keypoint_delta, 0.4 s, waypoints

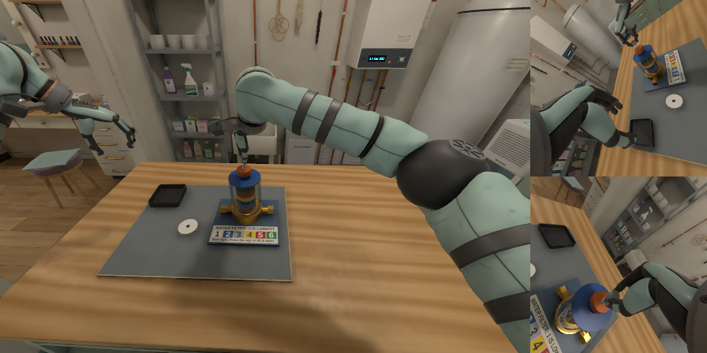R -57 263 444, 0 100 0, -32 0 95, 3, tips 13 28 104, 13 50 105, 5 37 55. L -356 220 422, -1 100 0, -79 0 -61, 48, tips 13 -9 104, 18 -70 105, 3 -69 105. Base. Head 1 28. Camera 488, 0 59 81, 100 0 0

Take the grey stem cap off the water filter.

R502498499498500505500500496t504529486i505472485m500500499 L504500500495501499503501503t500500500i500500500m500500500 B500500500
